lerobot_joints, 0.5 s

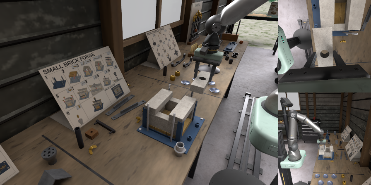R joints 18 2 31 131 -3 46 -76, 380 74 206, 3 -1 -100, 100 2 3, 56. Torso joints 516. Base. Camera 246 837 556, 45 -72 -52, -85 -53 0
{"j1.pos": 18.1, "j2.pos": 2.3, "j3.pos": 31.5, "j4.pos": 130.6, "j5.pos": -3.0, "j6.pos": 45.8, "j7.pos": -75.6, "grip.pos": 51, "t1.pos": 516.1, "forward.pos": 0.0, "left.pos": 0.0, "turn_left.pos": 0.0}

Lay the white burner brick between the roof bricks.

{"j1.pos": 4.5, "j2.pos": 14.4, "j3.pos": 34.9, "j4.pos": 116.5, "j5.pos": -14.4, "j6.pos": 48.3, "j7.pos": -51.0, "grip.pos": 42, "t1.pos": 516.2, "forward.pos": 0.0, "left.pos": 0.0, "turn_left.pos": 0.0}
